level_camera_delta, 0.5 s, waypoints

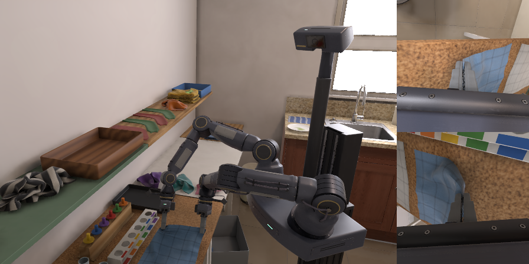R -151 866 1138, -8 88 -46, -4 46 89, 2. L 31 870 1114, -11 87 -49, -24 -50 -83, 2. Base. Camera 1670, 0 33 94, 100 -1 0

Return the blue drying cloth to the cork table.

R501507505500500500498 L502511505497500500499 B500500500
